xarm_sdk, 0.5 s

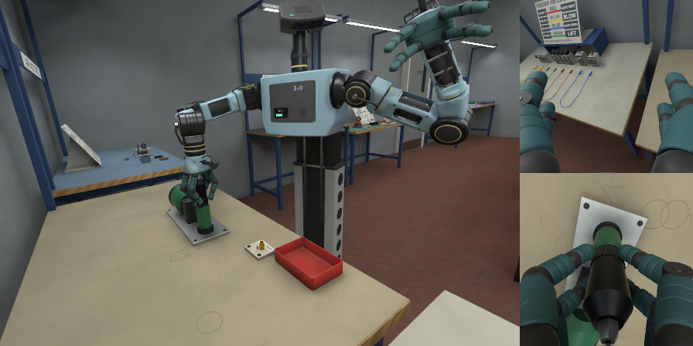R 504 -86 126, -1 0 -100, 100 0 -1, 22, tips 20 -19 131, 19 20 131, -19 16 130, -19 -17 130. L 376 455 482, 92 22 -34, 11 -95 -30, 112, tips 19 66 131, 19 -66 131, -19 -66 131, -19 66 131. Base. Camera 948 521 399, -74 -62 -27, -63 78 -6
right.set_servo_cartesian([504.0, -86.1, 126.2, -179.6, -0.1, 90.1])
right.set_gripper_position(171)
right.move_thumb(19.6, -19.0, 130.6)
right.move_index(18.6, 19.6, 130.5)
right.move_middle(-18.6, 16.3, 129.6)
right.move_ring(-18.6, -17.3, 129.9)
left.set_servo_cartesian([375.6, 455.4, 481.7, -139.1, -63.2, -30.9])
left.set_gripper_position(850)
left.move_thumb(18.6, 66.1, 131.0)
left.move_index(18.6, -66.1, 131.0)
left.move_middle(-18.6, -66.1, 131.0)
left.move_ring(-18.6, 66.1, 131.0)
base.move(0.0, 0.0, 0.0)

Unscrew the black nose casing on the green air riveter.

right.set_servo_cartesian([503.5, -85.9, 126.1, -180.0, 0.0, 16.9])
right.set_gripper_position(173)
right.move_index(18.6, 20.3, 130.5)
right.move_middle(-18.6, 13.3, 129.0)
right.move_ring(-18.6, -17.7, 129.6)
left.set_servo_cartesian([375.3, 455.6, 481.7, -138.9, -63.2, -31.1])
base.move(0.0, 0.1, 0.0)
